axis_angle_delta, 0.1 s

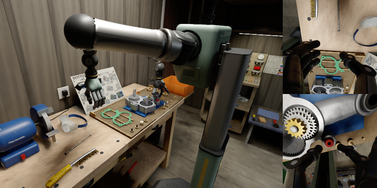R 370 -164 117, -2 -4 -100, -17 -98 4, 32, tips 0 -26 145, 23 98 133, 0 24 146, -23 103 129. L 451 371 232, -1 0 -100, 100 -1 -1, 42, tips 0 31 144, 23 -30 146, 0 -29 146, -23 -29 146. Base. Camera -198 833 632, 54 -74 -40, -80 -60 4

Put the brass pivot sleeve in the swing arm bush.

right position: 1.1 -0.7 0.4; rotation: -0.15 0.09 -0.98 0.3; gripper: 3.2; thumb: 0.0 0.0 0.0; index: 0.0 0.4 -0.4; middle: 0.0 0.0 0.1; ring: 0.0 0.0 0.0
left position: 0.0 0.0 0.0; rotation: 1.00 -0.04 -0.02 0.1; gripper: 4.2; thumb: 0.0 0.1 0.0; index: 0.0 0.0 0.0; middle: 0.0 0.0 0.0; ring: 0.0 0.0 0.0
base: 0.0 0.0 0.0
